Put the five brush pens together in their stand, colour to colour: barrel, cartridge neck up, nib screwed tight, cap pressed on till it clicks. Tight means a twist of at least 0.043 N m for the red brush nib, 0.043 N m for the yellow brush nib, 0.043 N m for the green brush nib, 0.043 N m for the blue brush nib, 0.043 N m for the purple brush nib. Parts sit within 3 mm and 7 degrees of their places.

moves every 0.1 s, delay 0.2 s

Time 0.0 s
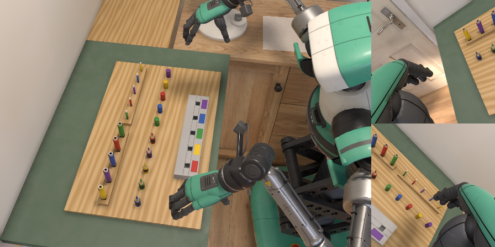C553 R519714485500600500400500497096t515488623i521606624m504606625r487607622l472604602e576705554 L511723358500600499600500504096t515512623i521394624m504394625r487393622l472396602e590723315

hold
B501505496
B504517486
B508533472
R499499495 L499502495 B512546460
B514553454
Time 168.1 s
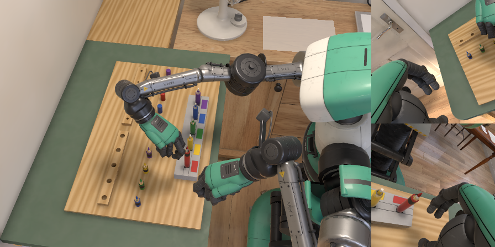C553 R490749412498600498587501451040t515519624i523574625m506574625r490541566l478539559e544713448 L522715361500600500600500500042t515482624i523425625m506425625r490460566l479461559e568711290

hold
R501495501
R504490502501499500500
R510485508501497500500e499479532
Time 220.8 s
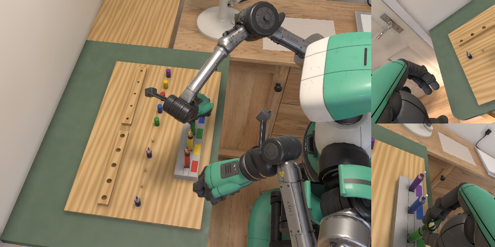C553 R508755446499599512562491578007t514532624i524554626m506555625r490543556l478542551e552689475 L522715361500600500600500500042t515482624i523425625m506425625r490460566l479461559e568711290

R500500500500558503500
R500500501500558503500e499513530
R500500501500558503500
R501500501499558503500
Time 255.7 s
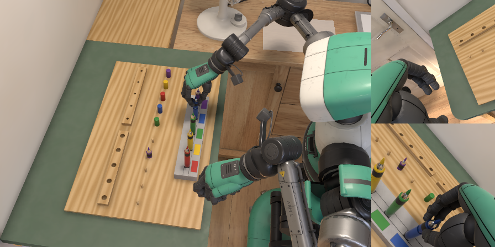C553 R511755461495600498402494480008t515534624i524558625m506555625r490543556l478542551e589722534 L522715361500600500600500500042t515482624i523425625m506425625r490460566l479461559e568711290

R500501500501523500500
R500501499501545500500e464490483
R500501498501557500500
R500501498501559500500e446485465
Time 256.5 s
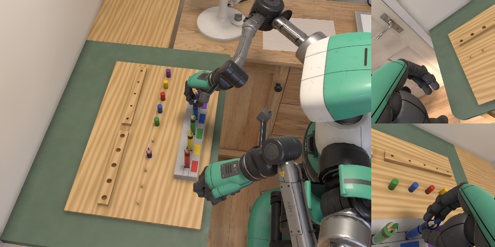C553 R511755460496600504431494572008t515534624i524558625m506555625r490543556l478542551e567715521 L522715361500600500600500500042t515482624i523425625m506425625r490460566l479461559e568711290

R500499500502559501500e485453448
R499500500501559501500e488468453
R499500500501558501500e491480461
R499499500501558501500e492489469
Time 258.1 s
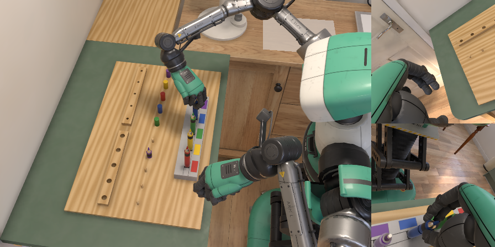C553 R511756461505600502558499418008t514533625i524557625m507555625r490543556l478542551e563696508 L522715361500600500600500500042t515482624i523425625m506425625r490460566l479461559e568711290

R502501501501558504500e549513538
R502501501500554504500e543514530
R502501500499535503500
Rt501512496i499497499
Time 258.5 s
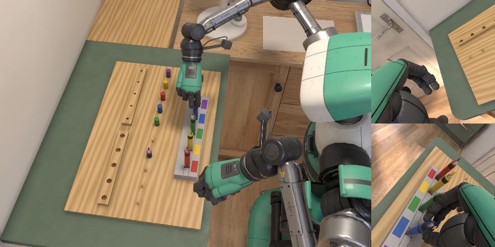C553 R511756461502600501480501402008t514533625i524557625m507555625r490543556l478542551e581699525 L522715361500600500600500500042t515482624i523425625m506425625r490460566l479461559e568711290

hold
hold
R500500500
R501500500
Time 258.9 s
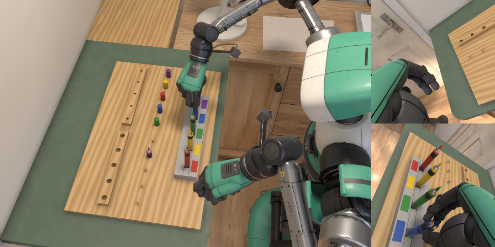C553 R511756461500600500460500409008t514533624i524557625m507555625r490543556l478542551e588700529 L522715361500600500600500500042t515482624i523425625m506425625r490460566l479461559e568711290

R501500500501500501500t501507498i499498499m499495498
R501500500501502501500t500501500i500499500m500499500
R500501500500503500500t500499500i500501500m500501500
R500501500500502500500t500499500i500502500m500502500
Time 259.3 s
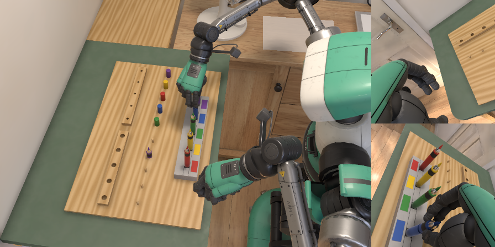C553 R511756461499600500459500409008t514533624i524558625m506555625r490543556l478542551e588700529 L522715361500600500600500500042t515482624i523425625m506425625r490460566l479461559e568711290

R501501500501493500500t500498500i500503500m500502500
R501500500501472500500t500498500i500503500m500503500
R500500500501454500500t500494500i500507500m500511500r500498502l500499502
R499499499500445500500t501496500m500509500r500499504
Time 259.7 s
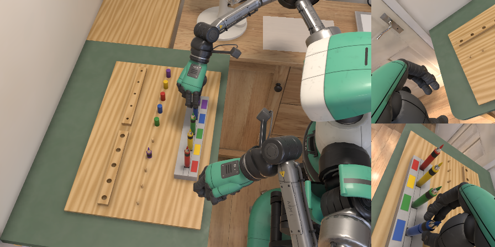C553 R511756461500600501464501407013t514531625i524560625m506557625r490543556l478542551e588700529 L522715361500600500600500500042t515482624i523425625m506425625r490460566l479461559e568711290

R499499498500444499500r500497504l501498506
R500499498500444499500r500499506l501499503
R501499498500444500500i500501501r500499503l501497504e461500466
R501499499500444500500r500500502l501499503
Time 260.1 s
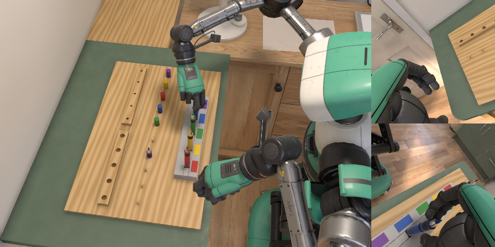C553 R511756461500600501538501407025t515527625i524566625m507567625r490541560l478540555e573703522 L522715361500600500600500500042t515482624i523425625m506425625r490460566l479461559e568711290

R500499499501444500500r500500502
R500500499501444500500
R500500499501444500500r500500502l500500501e482487466 Le500500500
R500499499502444501500r500500502l500500501e491470464
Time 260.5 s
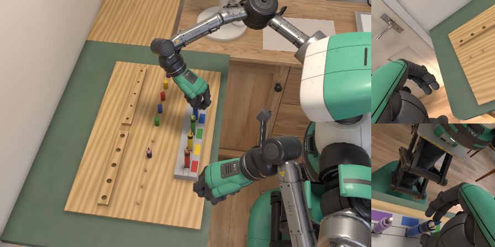C553 R511756460500600500592500462026t515526625i524567626m507567625r490540564l479539558e559704509 L522715361500600500600500500042t515482624i523425625m506425625r490460566l479461559e568711290

R500498500502444501500e498466468
R501499500502444501500e502472476
R500499500501444500500e507476486
R500499501501444500500e512474491
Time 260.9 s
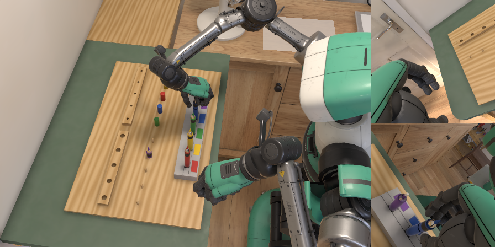C553 R511756460500600500592500539026t515526625i524567626m507567625r490540566l479539559e554696495 L522715361500600500600500500042t515482624i523425625m506425625r490460566l479461559e568711290

R501499501501444500500
R501500500500444500500e516485511
R500500500500445500500
R500500501500445500500
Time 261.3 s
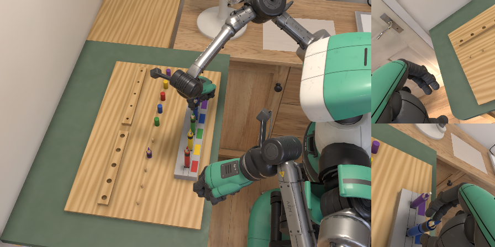C553 R511756460500600501537499593026t515526625i524567626m507567625r490540566l479539559e558686492 L522715361500600500600500500042t515482624i523425625m506425625r490460566l479461559e568711290

R501500501501445500500
R501500501500444500500
R500500501500444500500
R500500501500445500500
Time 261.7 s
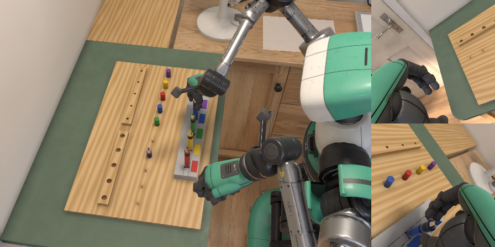C553 R511756460500600501461499592026t515526625i524567626m507567625r490540566l479539559e566684502 L522715361500600500600500500042t515482624i523425625m506425625r490460566l479461559e568711290

R500500501500445500500
R500500501500444500500
R500500502500445501500
R500500502500446501500
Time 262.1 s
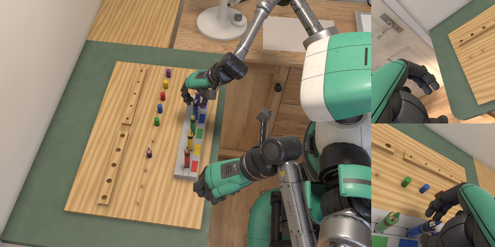C553 R511756460500600501407500537026t515526625i524567626m507567625r490540566l479539559e579691519 L522715361500600500600500500042t515482624i523425625m506425625r490460566l479461559e568711290

R500500502499453500500
R499500501499472500500
hold
hold
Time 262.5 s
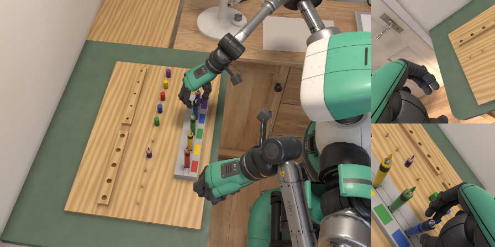C553 R511756461499600501405500468026t515526625i524567626m507567625r490540566l479539559e591703531 L522715361500600500600500500042t515482624i523425625m506425625r490460566l479461559e568711290

hold
R500500501
hold
R500500501
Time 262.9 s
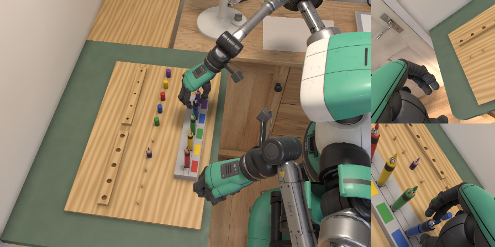C553 R511756461499600501406500465026t515526625i524567626m507567625r490540566l479539559e592705532 L522715361500600500600500500042t515482624i523425625m506425625r490460566l479461559e568711290

R500500501
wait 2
R501499499500498500500t500502500i500498500m500499500
R501498498500496500500t500506500i500494500m500495500
R501498498i500494500
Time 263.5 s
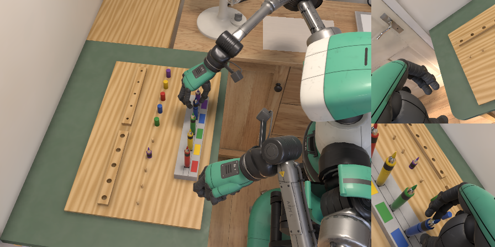C553 R511756461499600501406500465026t515526625i524567626m507567625r490540566l479539559e592705532 L522715361500600500600500500042t515482624i523425625m506425625r490460566l479461559e568711290

Rt500506500i500493500m500495500
Rt500505500i500493500m500495500
Rt500505500i500493500m500495500
Rt500501500i500498500m500495500
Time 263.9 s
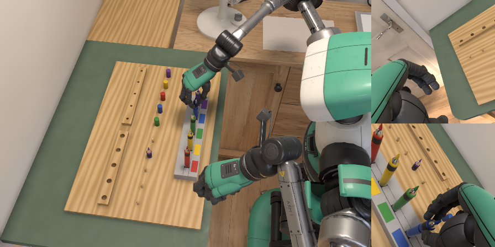C553 R511756461499600501408500462013t515533625i524560626m506561625r490540566l479539559e592705532 L522715361500600500600500500042t515482624i523425625m506425625r490460566l479461559e568711290

R500499500500503500500t500503499i499496499m500499499
R500500500500520500500t501508497i499495498m500498498r500500499
R500500499500538499500t501512496i499494498m500497498r500500497l500500497
R500500498500550500500l501500497
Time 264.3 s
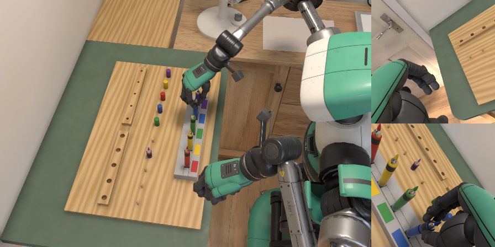C553 R511756461500600501406500466010t515533625i524557626m507558626r490540566l479539559e592705532 L522715361500600500600500500042t515482624i523425625m506425625r490460566l479461559e568711290

R500499499500554500500t502511497i498494498m499495498r500500497e468470471
R500499499500555500500t503512497i498493498m499494498r500500497l501501497
R500499500501556500500i498493497
R500499499501556500500r500500497e462479456
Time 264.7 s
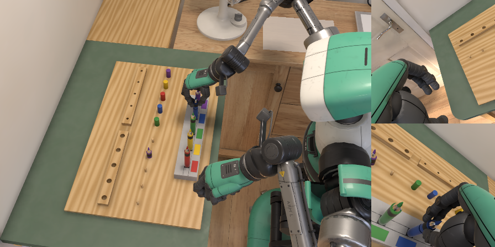C553 R511756460500600500406500534008t514535624i524557626m506559625r490540562l479539556e583697525 L522715361500600500600500500042t515482624i523425625m506425625r490460566l479461559e568711290

R500499499501556500500t502513496r500501497l500500498
R500499499500556500500l500500498
R501499499500556499500e476490460
R501499499500556499500r500501498l500501498e481490462
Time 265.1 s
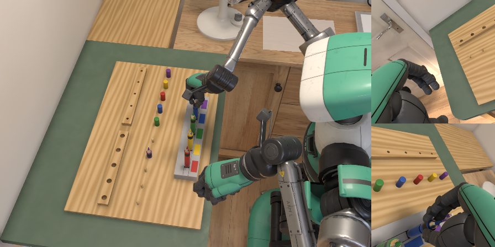C553 R511755460499600500457499590008t514535625i524556626m506558625r490541559l479540553e569688509 L522715361500600500600500500042t515482624i523425625m506425625r490460566l479461559e568711290

R500498499500555500500
R500499500500555500500
R500500501499555500500r499501499l500501499e485511486
R500500501499555500500
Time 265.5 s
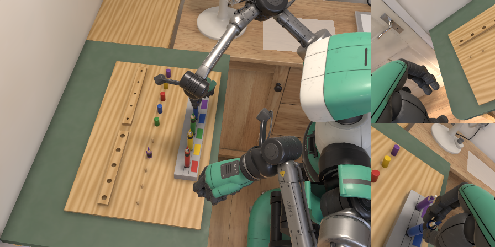C553 R511755460499600501533500594008t514535625i524556626m506558625r490542557l479541551e560686495 L522715361500600500600500500042t515482624i523425625m506425625r490460566l479461559e568711290

R500500500499555500500
R501500500500555500500e497509506
R501500501500555500500
R501500501499555500500
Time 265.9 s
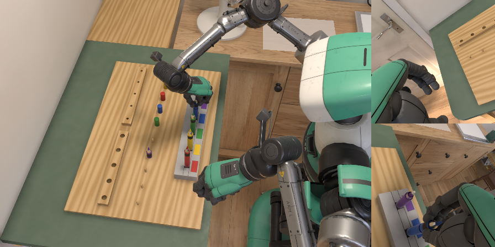C553 R511755460499600501590500543008t514535625i524556626m506558625r490542556l478542551e555690492 L522715361500600500600500500042t515482624i523425625m506425625r490460566l479461559e568711290

R500501501499556500500
R500500501499556500500
R500500501499555500500e523509539
R501500501499555501500
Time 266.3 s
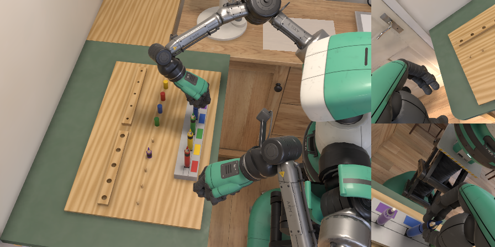C553 R511756460500600501594501467008t514535625i524556626m506558625r490542556l478542551e558693499 L522715361500600500600500500042t515482624i523425625m506425625r490460566l479461559e568711290

R501500501500555501500e534511543
R501499500500555501500
R502499500499555501500e541511537
R501500500499556501500e542513533
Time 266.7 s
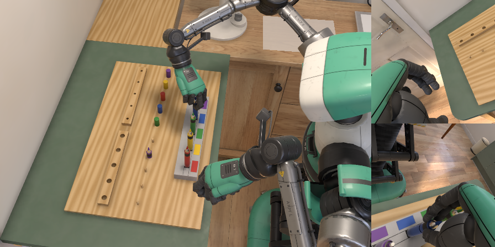C553 R511756461500600502544501410008t514535625i524556626m506558625r490542556l478542551e568696514 L522715361500600500600500500042t515482624i523425625m506425625r490460566l479461559e568711290

R501500500499554501500e540514528
R500499500499537501500
R501498499499517501500
hold
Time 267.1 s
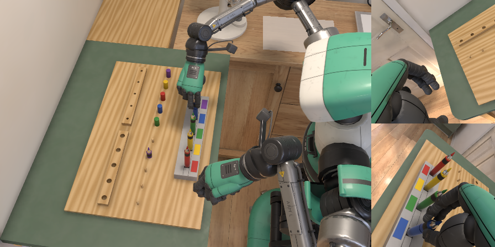C553 R511756461500600501470501405008t514535625i524556626m506558625r490542556l478542551e584700527 L522715361500600500600500500042t515482624i523425625m506425625r490460566l479461559e568712290

Rt504513496m500495497r500501500
hold
hold
hold
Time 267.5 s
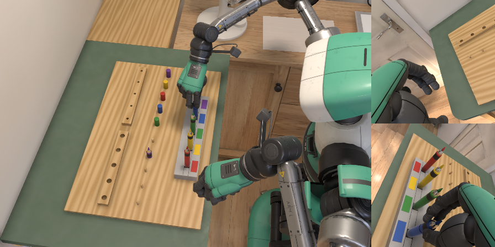C553 R511756460500600500463500407008t515535625i524557626m506558625r490543556l478542551e588700529 L522715361500600500600500500042t515482624i523425625m506425625r490460566l479461559e568711290

hold
hold
R500499500501502500500t501508498i499496499m500497499
R500499500500503500500t500501500i500499500m500499500
R500499500500503500500t500499500i500501500m500501500
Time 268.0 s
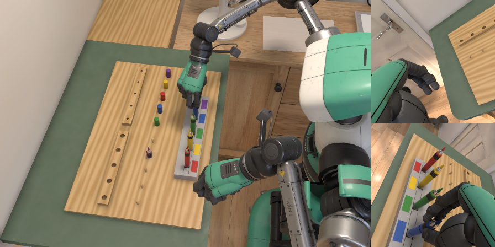C553 R511756460500600500463500407008t515535625i524557626m506558625r490543556l478542551e588700529 L522715361500600500600500500042t515482624i523425625m506425625r490460566l479461559e568711290

R501500500500498500500t500499500i500501500m500502500
R501500500501479500500t500498500i500502500
R500500500501458500500t500498500i500503500m500503500
R499500499500447500500t500493499i499509499m500507499r500499502l500499502
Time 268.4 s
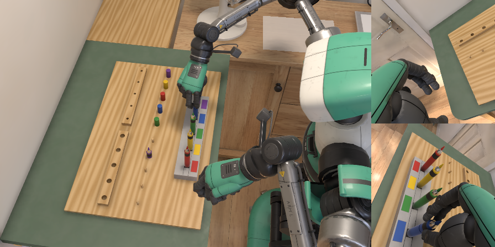C553 R511756461500600501464501407012t515533625i524559626m506560625r490543556l478542551e588700529 L522715361500600500600500500042t515482624i523425625m506425625r490460566l479461559e568711290

R499499499500444499500t500495499m500507500r500497504l500499503
R500499499500444499500i500505499m500504500r500497505l501498506
R501499499500444500500r500499506l500500504
R501500499500445500500r500500504l500500502e465500466
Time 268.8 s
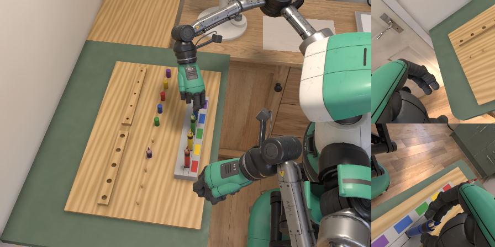C553 R511756461500600501536501407024t515527624i523567625m506566625r490541559l478541553e574703522 L522715361500600500600500500042t515482624i523425625m506425625r490460566l479461559e568711290

R500500500501445500500r500501503l500500502
R500499500501444500500r500500502
R500500499501444500500r500500502e481487465 Le500500500
R500500499502444500500l500500502e490474465
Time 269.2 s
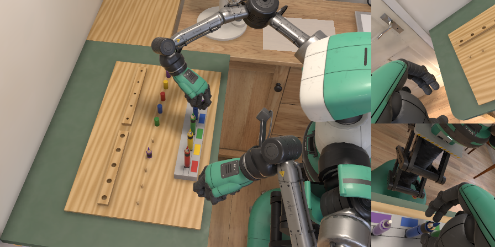C553 R511755460499600500591500459025t515527624i524567625m506567625r490541564l478540557e560704509 L522715361500600500600500500042t515482624i523425625m506425625r490460566l479461559e568711290

R500499500502445501500r500500501e496469468
R500499500502445501500l501500501e502471475
R500498500501445501500
R500499501501444500500l501499501
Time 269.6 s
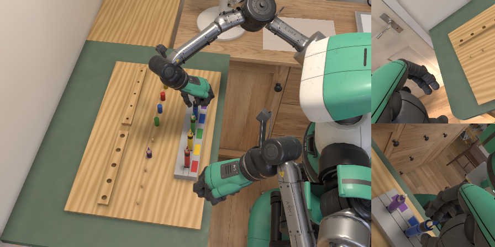C553 R511755460500600500594500535025t515527624i524567625m506567625r490540566l478540559e554697496 L522716361500600500600500500042t515482624i523425625m506425625r490460566l479461559e568712290

R500500501501444500500
R500500500501445500500
R500500500500445500500e516491517
R501500500500445500500 Le503498499
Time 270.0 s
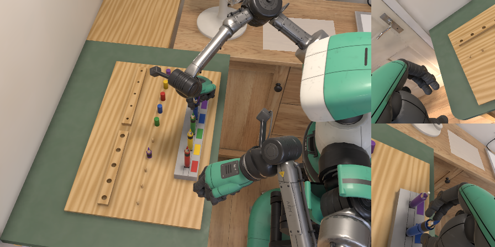C553 R511755460499600501541500591025t515527624i524567625m506567625r490540566l479539560e557690494 L522715361500600500600500500042t515482624i523425625m506425625r490460566l479461559e568711290

R501500500500445500500
R501499500500445500500
R501500501501445500500
R500500501501445500500e533512540
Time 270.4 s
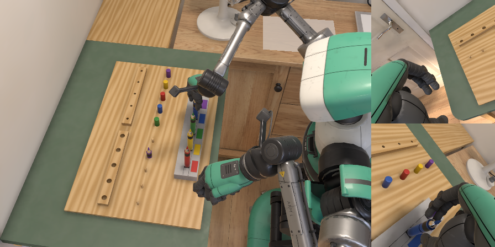C553 R511755460500600500465500594025t515527624i524567625m506567625r490540566l479539560e564687503 L522715361500600500600500500042t515482624i523425625m506425625r490460566l479461559e569711290

R500500501500445500500
R501500501500445500500e539524540
R501501501500445500500
R500500501499446500500
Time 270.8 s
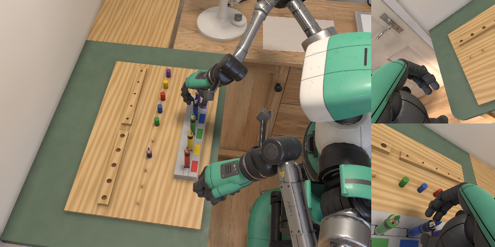C553 R511756460500600501409500542025t515527624i524567625m506567625r490540566l479539560e577692519 L522715361500600500600500500042t515482624i523425625m506425625r490460566l479461559e569711290

R500500501499449500500e527525521
R499499502499466501500
hold
hold
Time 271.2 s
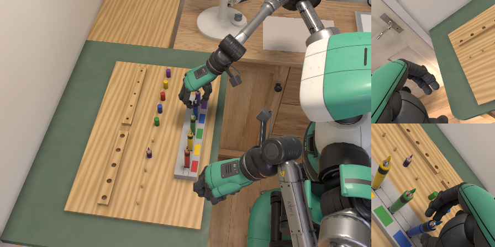C553 R511756460500600501405500470025t515527624i524567625m506567625r490540566l479539560e590703531 L522715361500600500600500500042t515482624i523425625m506425625r490460566l479461559e568711290

hold
R500501500500498499500t500501500i500499500m500499500
R500502501500496499500t500504500i500497500m500496500
hold
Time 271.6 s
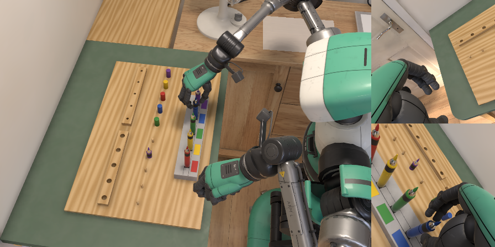C553 R511756460499600501406499465025t515527624i524567625m506567625r490540566l479539560e592705532 L522715361500600500600500500042t515482624i523425625m506425625r490460566l479461559e568711290

Rt500504500i500496500m500496500
R500499500t500503500i500496500m500496500
Rt500503500m500496500
Rt500503500i500496500m500496500
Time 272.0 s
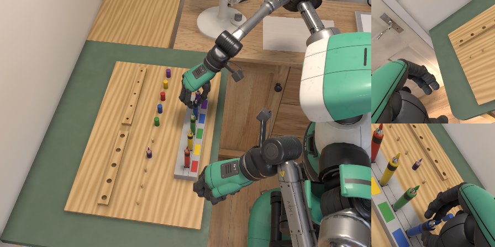C553 R511756460500600501408500462017t515531624i524563625m506562625r490540566l479539560e592705532 L522715361500600500600500500042t515482624i523425625m506425625r490460566l479461559e568711290

R500500500500503500500t500503500i500496500m500496500
R500500500500520500500t500499500m500495500
R501500499500540500500t500499500i499500500m500499500
R500500499500552500500t501505499i499500500m500499499l500500499e474473479
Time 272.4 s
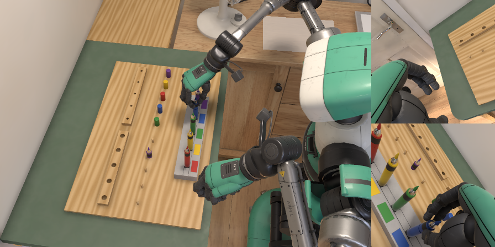C553 R511756461500600501406500466011t515533624i524559625m506558625r490540566l479539560e592705532 L522715361500600500600500500042t515482624i523425625m506425625r490460566l479461559e568711290

R499500499500555500500t501511497i499498499m500498498r500500497l500500497
R499499499500556500500t502513496i499495498m500496497l501500497e463469463
R500500499501556500500r500500497
R500499499501556500500i499493498m499496499r500500497l501501497
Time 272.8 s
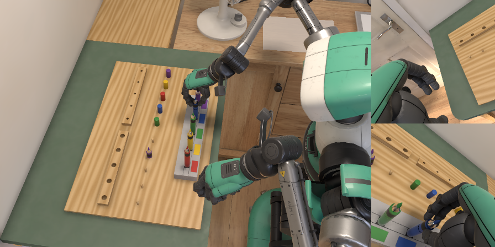C553 R511756460500600500406500535010t515534624i524560625m506557625r490540565l479539558e583696525 L522715361500600500600500500042t515482624i523425625m506425625r490460566l479461559e569711290

R500498499501556500500t502509498e465487458
R501499499500556500500r500500497e470490459
R501499499500556499500r500500497l500500498e477488459
R500500499500556499500
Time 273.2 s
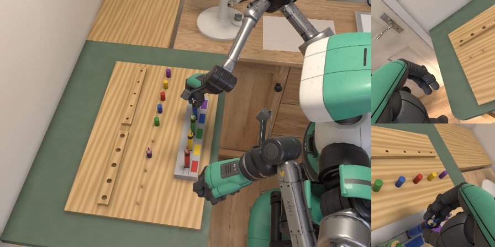C553 R511756460499600500459499591008t515535624i524560625m506556624r490540561l479540555e568689509 L522715361500600500600500500042t515482624i523425625m506425625r490460566l479461559e568711290

R500499499500555500500t502510497i498492497r500501497l500500498e482502472
R500500500500555500500
R500499501500555500500
R500500501499555500500r500501499l500501499e489511493
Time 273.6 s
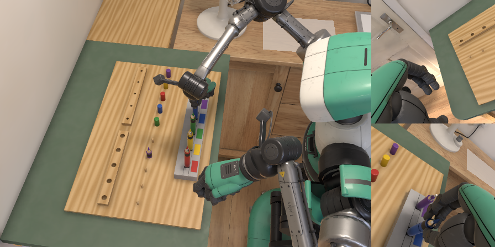C553 R511756460499600501535500594007t514535624i524559625m505555624r490541558l479540553e559687495 L522716361500600500600500500042t515482624i523425625m506425625r490460566l479461559e569711290

R500500500499555500500
R500500500499555500500
R501500501500555500500r499501499l500501499
R501500501500555500500
